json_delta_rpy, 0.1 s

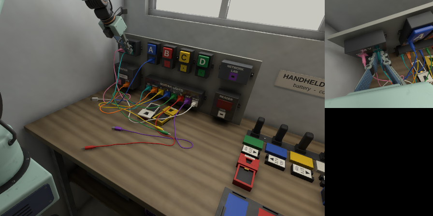R 731 257 1052, 62 0 -79, 1 -100 1, 11. Base. Camera -10 -394 1307, 75 42 -52, 53 -84 8

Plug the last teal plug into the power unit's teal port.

{"arm": {"position": {"x": 2.2, "y": 0.0, "z": -0.1}, "grip": 0.00}}
